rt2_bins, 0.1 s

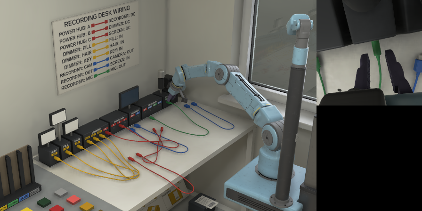R 807 -233 69, 46 -1 -89, -2 -100 0, 24. Base. Camera -686 1741 1155, 57 -71 -41, -78 -62 1

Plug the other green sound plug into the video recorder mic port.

0 126 145 129 128 128 125 168 128 128 128
